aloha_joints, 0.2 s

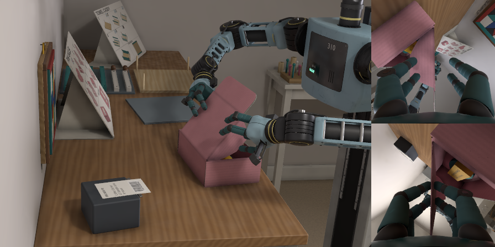R joints 70 65 -89 118 -54 18 -9, 477 -58 141, 34 87 -37, -77 2 -64, 0, tips 19 -8 128, 19 7 128, -19 9 128, -19 -9 128. L joints 23 73 -32 113 -47 45 -23, 469 169 155, 29 -88 -37, 77 -2 64, 59, tips 18 38 131, 19 -38 131, -19 -35 131, -19 38 131. Torso joints 665. Base. Camera 1061 1380 661, -33 -88 -34, -94 33 6
[0.397, 1.278, -0.562, 1.965, -0.829, 0.781, -0.396, 0.53, 0.018, 0.038, 0.131, 0.019, -0.038, 0.131, -0.019, -0.035, 0.131, -0.019, 0.038, 0.131, 1.229, 1.140, -1.549, 2.055, -0.949, 0.314, -0.152, 0.00, 0.019, -0.008, 0.128, 0.019, 0.007, 0.128, -0.019, 0.009, 0.128, -0.019, -0.009, 0.128, 0.665, 0.000, 0.000, 0.000]

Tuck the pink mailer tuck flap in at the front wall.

[0.504, 1.420, -0.537, 2.041, -0.919, 0.836, -0.099, 0.53, 0.018, 0.038, 0.131, 0.019, -0.038, 0.131, -0.019, -0.038, 0.131, -0.019, 0.038, 0.132, 1.230, 1.140, -1.553, 2.055, -0.954, 0.313, -0.150, 0.00, 0.019, 0.008, 0.119, 0.019, -0.020, 0.109, -0.019, -0.019, 0.110, -0.019, 0.021, 0.107, 0.665, 0.000, 0.000, 0.000]
